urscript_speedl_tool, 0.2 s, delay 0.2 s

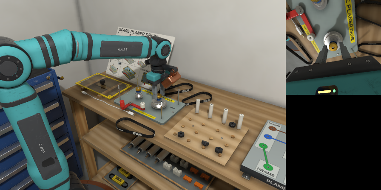R 49 534 892, 0 100 0, 70 1 71, 39. Camera 612, -2 51 86, 100 5 0

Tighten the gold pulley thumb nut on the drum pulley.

speedl(in_tool([0.000, 0.001, -0.004, 0.00, 0.02, -2.06]), a=5)
rq_move(165)
